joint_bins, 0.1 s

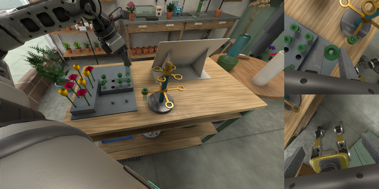R joints 144 30 -104 101 -42 97 -112, 327 -96 423, 0 0 -100, 0 -100 0, 110. L joints 104 79 -88 121 -85 78 13, 416 293 259, 36 -20 -91, -50 -87 -1, 27. Torso joints 473. Base. Head 30 48. Camera 108 39 485, 58 33 -74, 50 -87 0

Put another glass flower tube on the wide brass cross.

128 128 128 128 128 128 128 255 129 116 131 138 123 132 160 3 128 128 128 128 128 128
